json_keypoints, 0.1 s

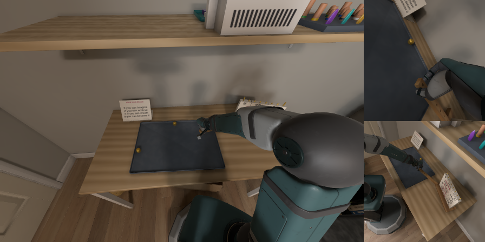R 474 287 832, 14 -13 -98, 67 75 0, 9, tips 15 31 124, 15 66 125, 7 45 63. Base. Head 26 49. Camera 11 207 1437, 60 28 -75, 43 -90 0
{"arm": {"points": [457.2, 302.3, 950.0, 463.9, 276.3, 832.2, 483.4, 298.1, 832.1], "thumb": [15.3, 31.0, 124.2], "index": [15.4, 65.6, 125.2], "middle": [6.6, 44.9, 62.6]}, "base": [0.0, 0.0, 0.000], "head": [0.445, 0.848]}

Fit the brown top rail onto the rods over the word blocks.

{"arm": {"points": [459.7, 299.2, 968.9, 469.6, 276.7, 851.0, 482.9, 291.6, 851.0], "thumb": [16.0, 37.8, 122.8], "index": [16.4, 57.8, 123.3], "middle": [6.6, 44.9, 62.5]}, "base": [0.1, 0.0, 0.000]}
